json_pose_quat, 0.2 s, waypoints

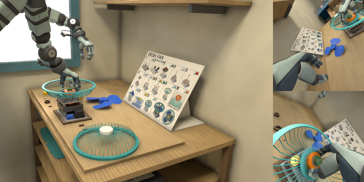R 439 -77 121, -1 0 -100, 98 19 -1, 46, tips 12 9 105, 20 67 105, 5 68 105, -8 34 53. L 621 204 212, 0 0 -100, -49 87 0, 29, tips 12 -18 105, 20 -60 105, 5 -60 106, -8 -34 56. Base. Camera 119 -1154 469, 50 81 -30, 86 -52 4
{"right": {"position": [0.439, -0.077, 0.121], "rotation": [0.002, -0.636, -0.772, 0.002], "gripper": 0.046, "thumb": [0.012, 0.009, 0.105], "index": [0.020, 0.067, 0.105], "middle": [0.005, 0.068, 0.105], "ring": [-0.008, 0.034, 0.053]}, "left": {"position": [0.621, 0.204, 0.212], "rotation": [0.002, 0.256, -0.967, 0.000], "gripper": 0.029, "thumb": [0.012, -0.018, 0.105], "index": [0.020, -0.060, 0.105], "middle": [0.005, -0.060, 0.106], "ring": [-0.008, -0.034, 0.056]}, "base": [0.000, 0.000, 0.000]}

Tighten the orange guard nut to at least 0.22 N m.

{"right": {"position": [0.440, -0.077, 0.121], "rotation": [0.002, -0.792, -0.611, 0.003], "gripper": 0.031, "thumb": [0.013, 0.023, 0.103], "index": [0.019, 0.062, 0.105], "middle": [0.005, 0.059, 0.103], "ring": [-0.008, 0.034, 0.052]}, "left": {"thumb": [0.012, -0.019, 0.105], "ring": [-0.008, -0.034, 0.055]}}
